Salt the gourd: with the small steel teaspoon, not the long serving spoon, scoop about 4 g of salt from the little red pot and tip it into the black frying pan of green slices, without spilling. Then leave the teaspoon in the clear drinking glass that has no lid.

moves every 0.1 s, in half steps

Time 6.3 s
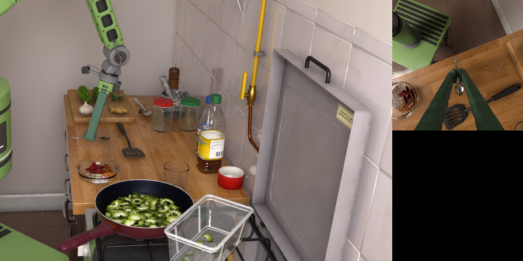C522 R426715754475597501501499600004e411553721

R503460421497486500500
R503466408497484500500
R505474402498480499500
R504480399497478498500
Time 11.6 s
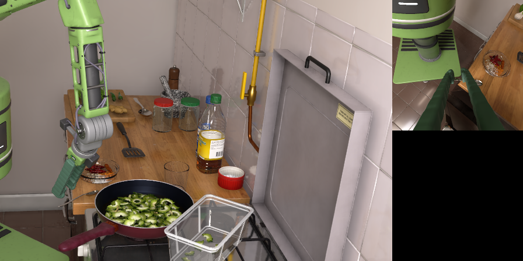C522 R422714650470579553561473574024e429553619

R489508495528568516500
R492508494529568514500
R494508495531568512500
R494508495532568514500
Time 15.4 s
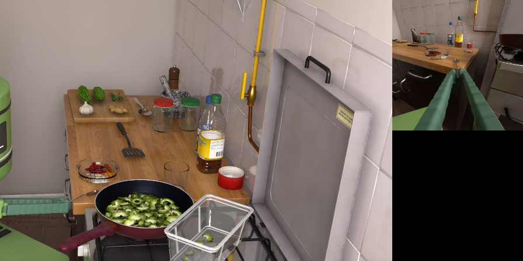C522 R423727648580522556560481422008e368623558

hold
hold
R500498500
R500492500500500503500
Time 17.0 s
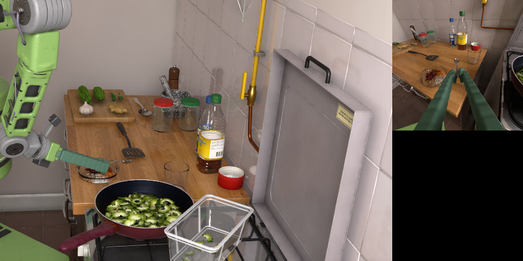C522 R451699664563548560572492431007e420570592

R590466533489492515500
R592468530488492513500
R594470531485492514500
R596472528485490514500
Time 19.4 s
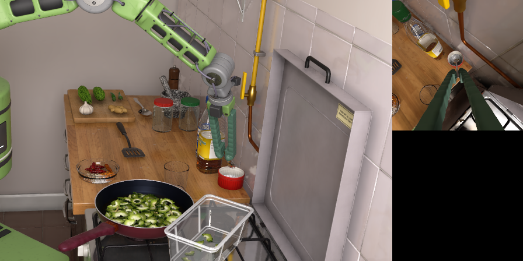C522 R543689678518591537590500457007e443567652

R504520508495500504500
R507536515492500504500
R507544515490500503500
R506542509
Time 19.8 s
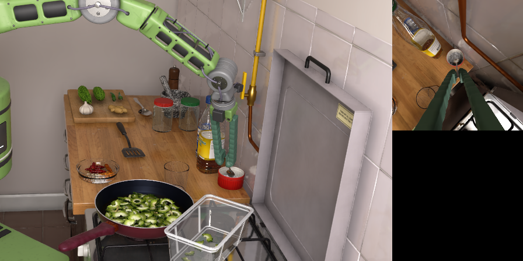C522 R544697681515594531590500457007e445574656

R503534502
R501528496505498496500
R501526496510494490500
R504522495515492483500
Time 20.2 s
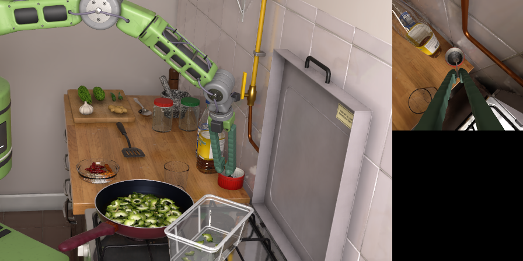C522 R544703680519591536591497460007e446578654

R504520495517488480500
R507518498515486476500
R507518500513486475500
R506514505510484473500
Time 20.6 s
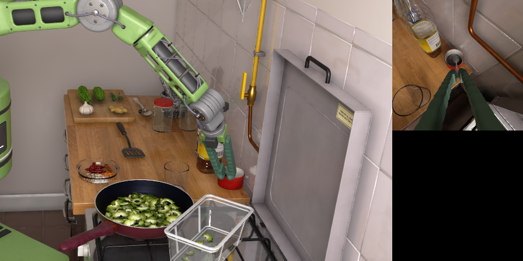C522 R545707680530583548594485468007e446578648

R506514505506482472500
R505512506503482472500
R501510508502482474500
R496508509500486476500
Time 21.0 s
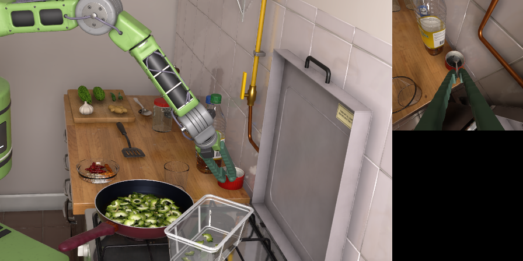C522 R546709682539575554592466480007e446580645

R490508510501490481500
R485504511504496495500
R481504509508502506500
R485504507512508514500
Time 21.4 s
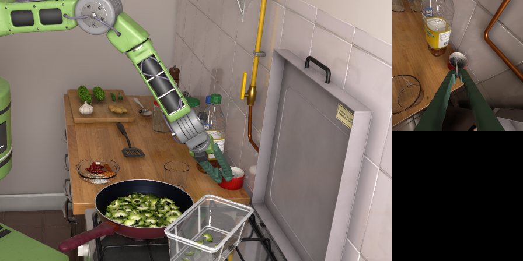C522 R543710684541571557591465478007e446579645

R490504503519512519500
R496502499520514520500
R497502498523514519500
R497502498524512518500
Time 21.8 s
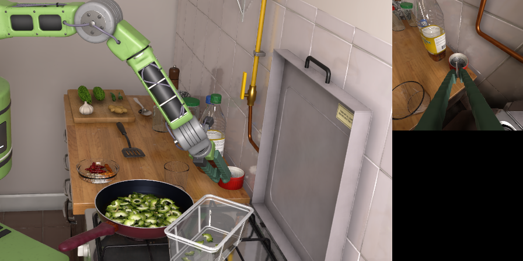C522 R542711684536568564592483465007e446584642

R498504496527510514500
R500502497527510510500
R501500496525508506500
R501492496520506503500
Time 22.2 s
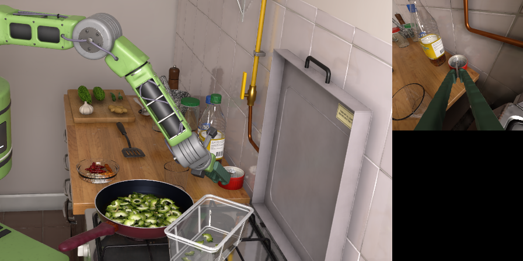C522 R542711683536557574591498458007e446594636

R502484494513502502500
R502476494510500500500
R502472494510500497500
R500470493513502492500
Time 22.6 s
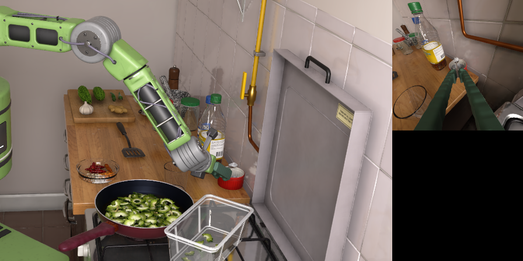C522 R542706681537551578590500457007e446595633

R499468492516500492500
R499474492516500492500
R499484494512500494500
R500494500507500498500
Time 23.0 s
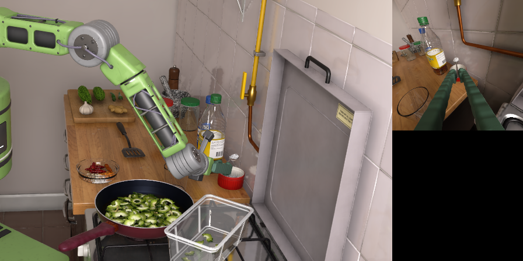C522 R542701680540541582590500456007e445597630

hold
hold
hold
hold
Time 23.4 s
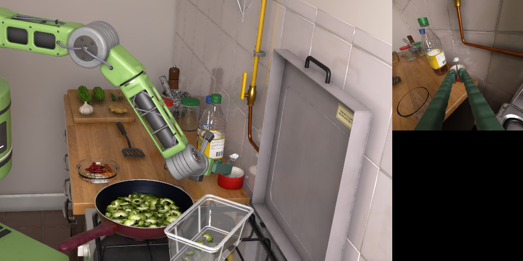C522 R542701680540541582590500456007e445598630

R496492495
R493486490
R485476477
R478470466
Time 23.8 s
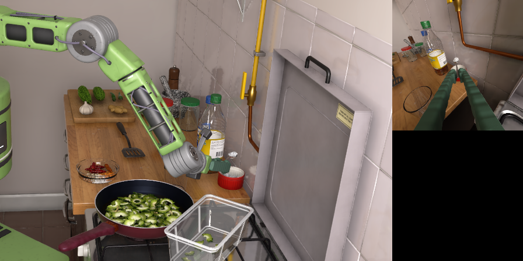C522 R539697676541541582590500456007e444594628

R468462452
R461460442
R455460433502496501500
R451462427503496500500
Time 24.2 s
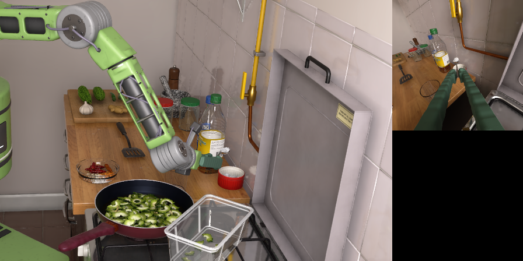C522 R531689663540540582590500456007e440583620

R451466425
R449468423
R449472423
R449476423
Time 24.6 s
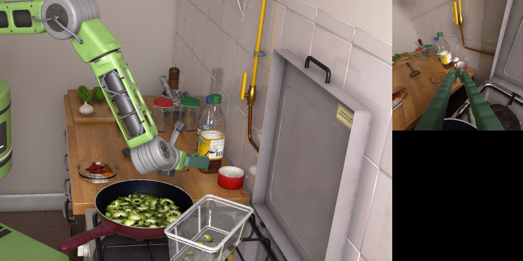C522 R520682646540540583590500456007e433576609

R448478422
R449478421502498501500
R449480421
R449484421
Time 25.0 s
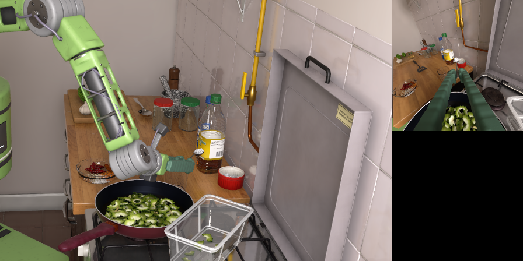C522 R508678629540539583590500457007e426572599

R449484421501498498500
R448486422
R449490421
R449492421
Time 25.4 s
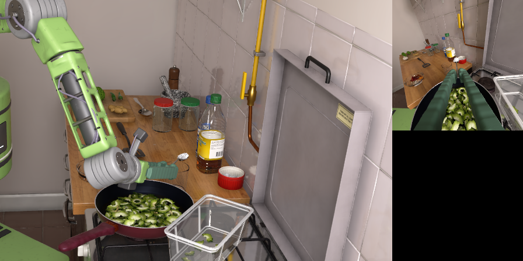C522 R497675611540539583590500457007e418572589

R447494419
R446498421503498500500
R448504422
R451508422
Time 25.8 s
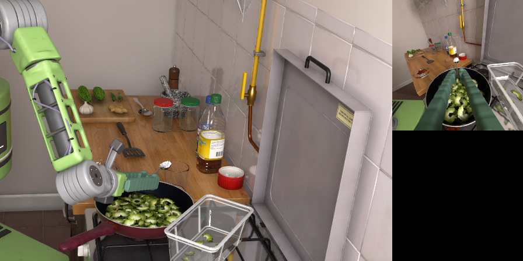C522 R485675594539537584591500458007e410577580

R455510430496500502500
R461510442492500504500
R472506457485500507500
R481502469481500509500
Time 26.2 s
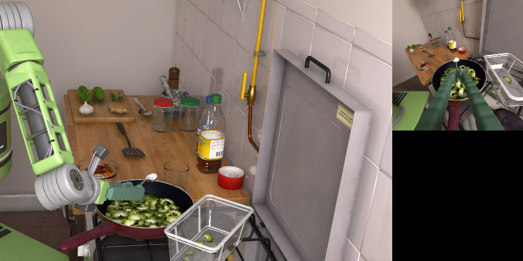C522 R477677582538545581591500458007e404578575

R489492482475500511500
R495484494469498515500
R500478500465498517500
R500476503465500517500
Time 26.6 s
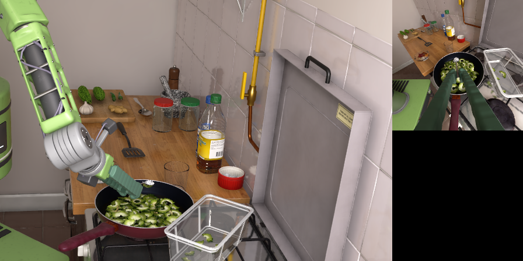C522 R477673580532566568591499458007e403561581

R502476504465500517500
R504476505465498517500
R504476508467498518500
R504476508468500516500
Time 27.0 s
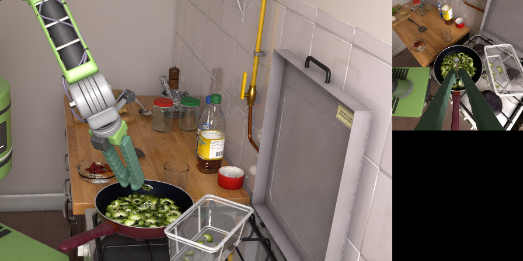C522 R477668582523584549591500458007e404542595

R505476511467500515500
R505478514467500515500
R507480515465500517500
R507482515465500517500
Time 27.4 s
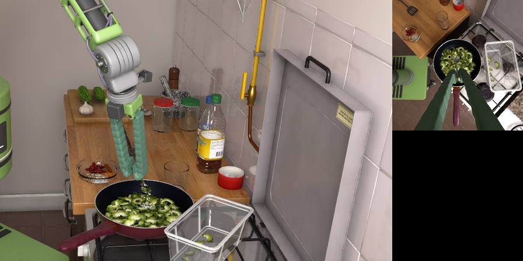C522 R478663584512596525591500458007e405530610

R507482515467500518500
R508484516468500516500
R508486516471500513500
R507488515475500511500
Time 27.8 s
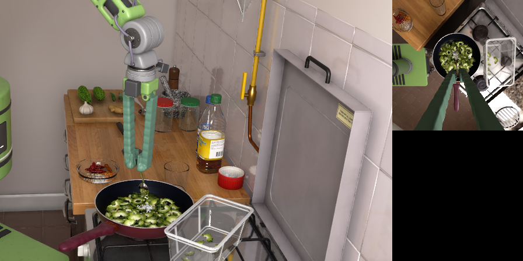C522 R480660588501600502591500458007e407525623

R505492511480500510500
R504496508485500507500
R504498505492500504500
R500496503496500502500
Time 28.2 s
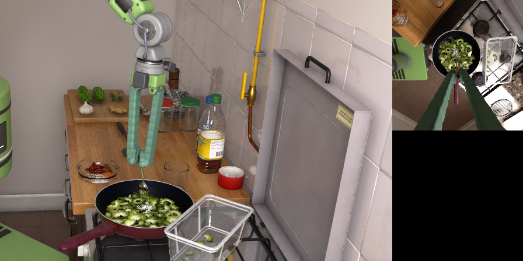C522 R481659589496600492591500458007e409524628

hold
hold
hold
hold
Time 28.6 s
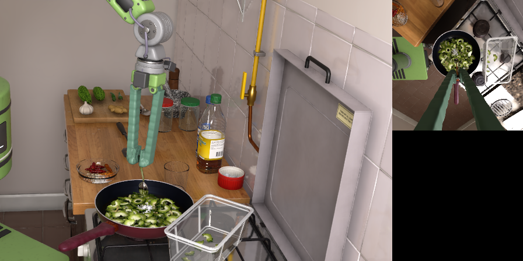C522 R481659590496600492591500458007e409524629

hold
hold
hold
hold
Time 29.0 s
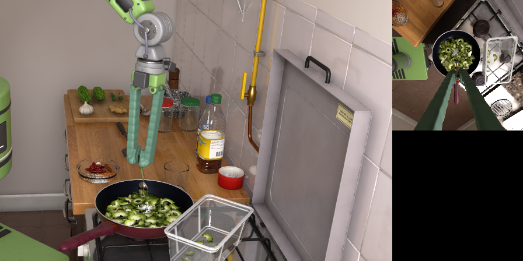C522 R481659589496600492591500458007e409524629

hold
hold
hold
hold
